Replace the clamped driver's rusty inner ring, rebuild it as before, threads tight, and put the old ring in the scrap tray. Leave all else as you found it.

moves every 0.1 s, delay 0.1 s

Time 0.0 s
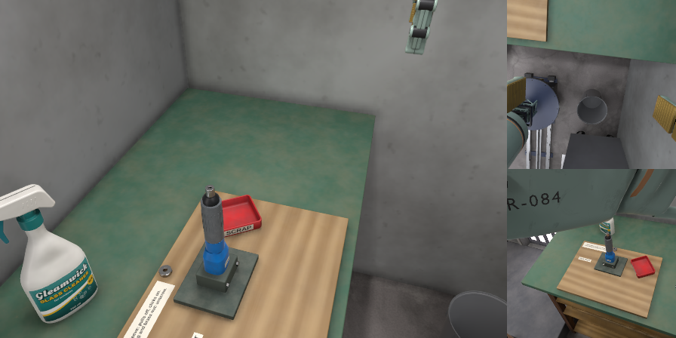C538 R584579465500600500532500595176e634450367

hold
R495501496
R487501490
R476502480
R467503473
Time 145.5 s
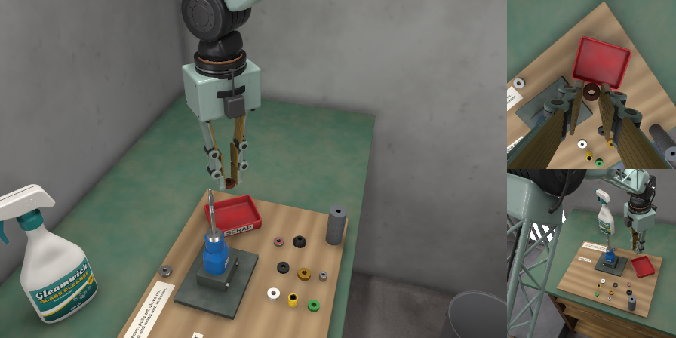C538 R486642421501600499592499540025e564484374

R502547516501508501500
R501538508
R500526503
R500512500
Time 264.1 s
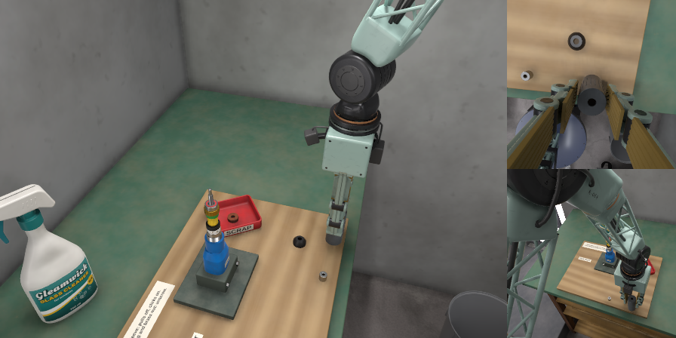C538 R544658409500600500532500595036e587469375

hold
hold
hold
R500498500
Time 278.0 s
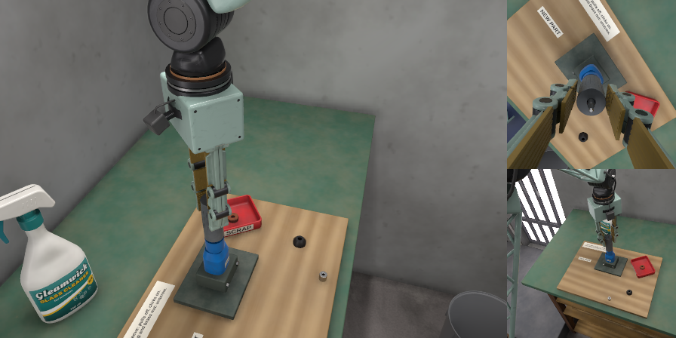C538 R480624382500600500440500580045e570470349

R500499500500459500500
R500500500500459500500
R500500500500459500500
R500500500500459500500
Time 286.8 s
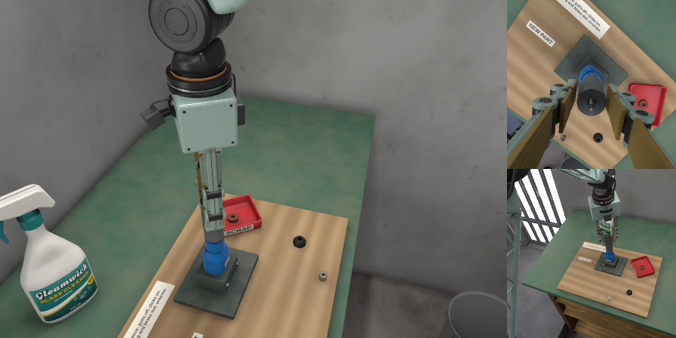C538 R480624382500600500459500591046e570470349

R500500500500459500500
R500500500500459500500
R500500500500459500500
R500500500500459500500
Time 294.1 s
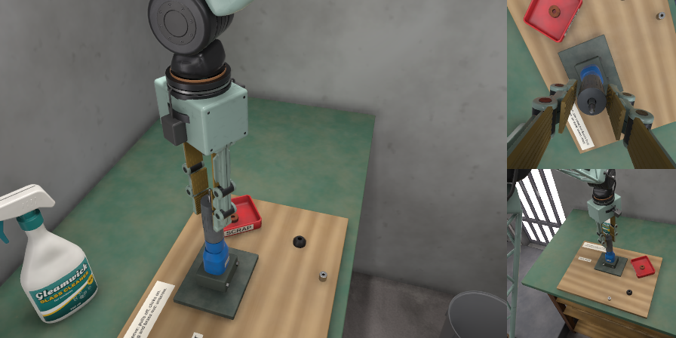C538 R480625382500600500583500444046e570471349

R500500500500459500500
R500500500500459500500
R500500500500459500500
R500500500500459500500
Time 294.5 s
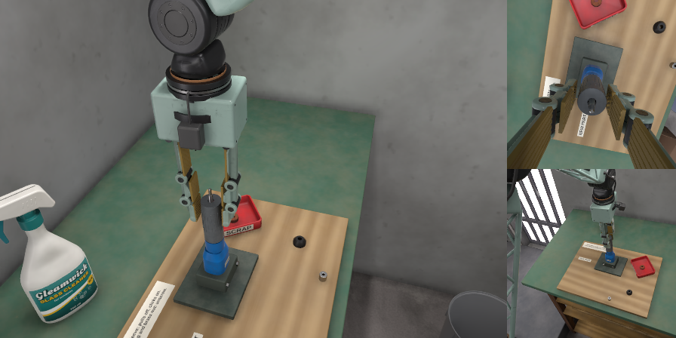C538 R480625382500600500600500494046e570471349

R500500500500459500500
R500500500500459500500
R500500500500459500500
R500500500500459500500
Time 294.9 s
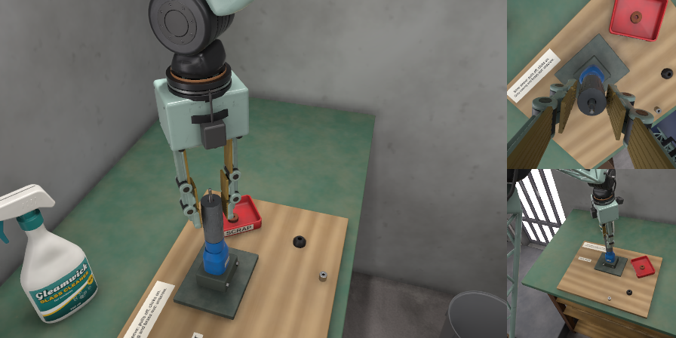C538 R480625382500600500586500552046e570470349

R500500500500459500500
R500500500500459500500
R500500500500459500500
R500500500500459500500
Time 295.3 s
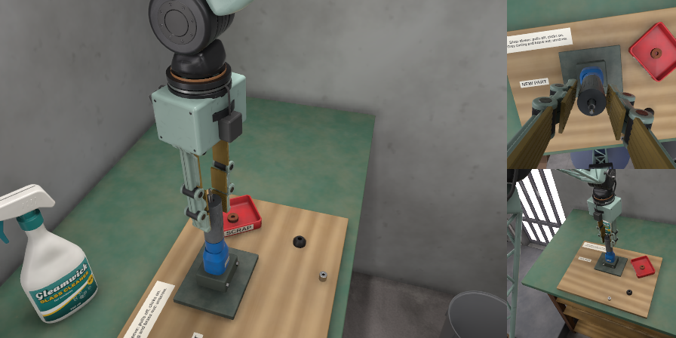C538 R480625382500600500534500594046e570471349

R500500500500459500500
R500500500500459500500
R500500500500460500500
R500500500500459500500
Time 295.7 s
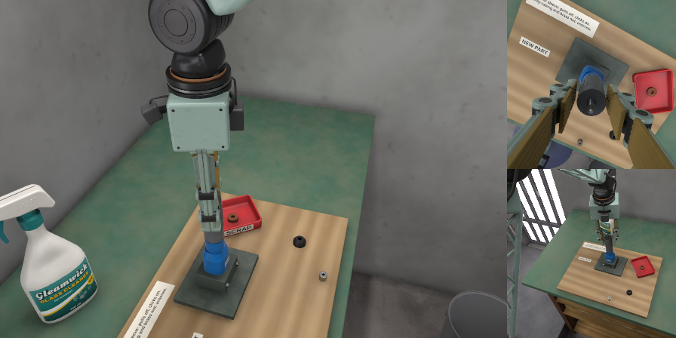C538 R480625382500600499475501597046e570471349

R500500500500459500500
R500500500500459500500
R500500500500459500500
R500500500500459501500
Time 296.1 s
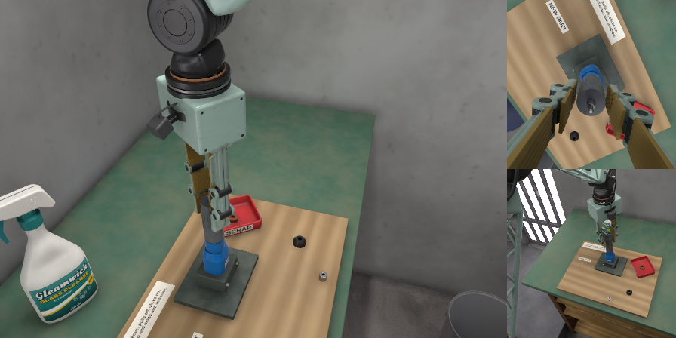C538 R480625382500600500429501570046e569471349

R500500500500459501500
R500499500500459500500
R500500500500459500500
R500500500500459500500
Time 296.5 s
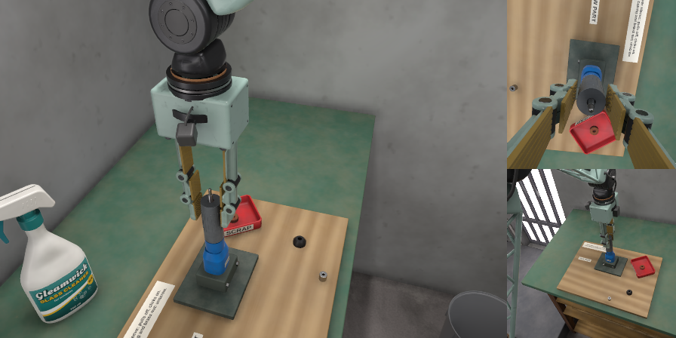C538 R480624382500600500402500518046e570471349

R500500500500459500500
R500500500500460500500
R500500500500459500500
R500500500500459500500
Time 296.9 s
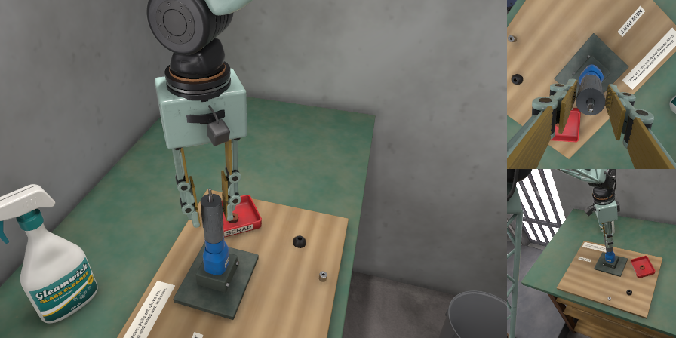C538 R480625382500600500412500452046e570471349

R500500500500459500500
R500500500500462500500
R500500500500476500500
hold
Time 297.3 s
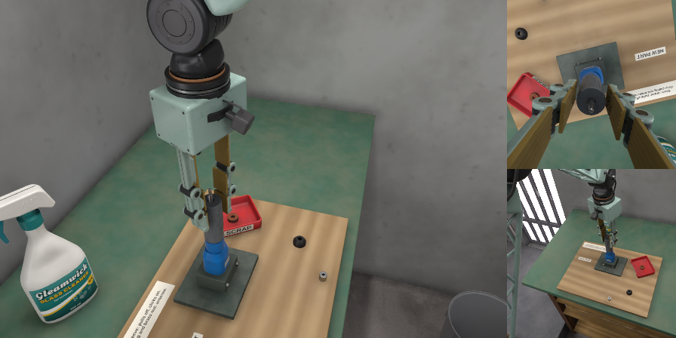C538 R480625382501600500446500416046e569471349

hold
hold
R500500500500501500486
R500500500500504500500
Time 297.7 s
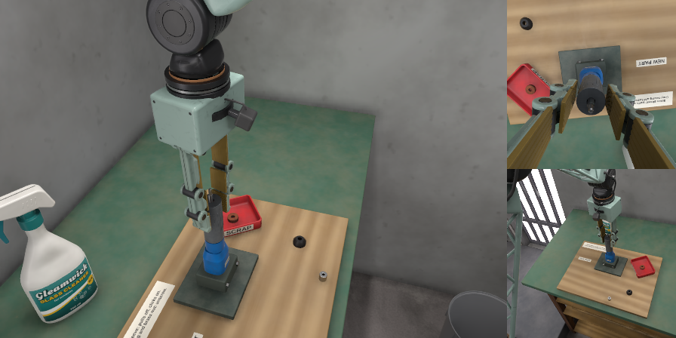C538 R480625382501600500447500415046e569471349

R500500500500518500500
R500500500500533500500
R500500500500541501500
R500500500500543501500
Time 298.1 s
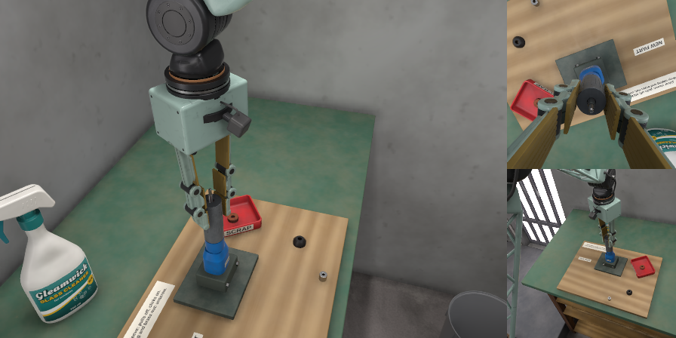C538 R480625382500600500418500443036e570471349

R500500500500543500500
R499500500500542500500
R500500500500541501500
R499500500500541500500
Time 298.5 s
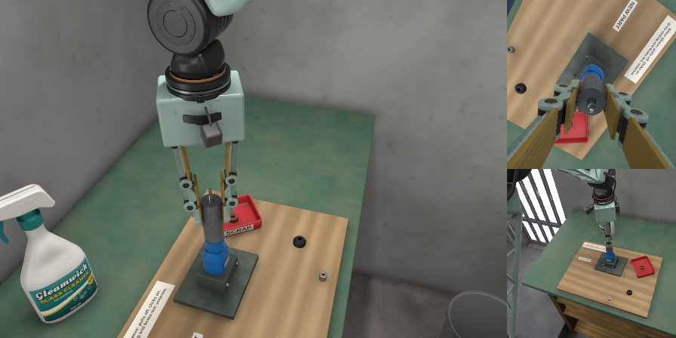C538 R480625382500600500400500508036e570471349

R499500500500541500500
R499500499500541501500
R499500500500540501500
R499500500500540501500
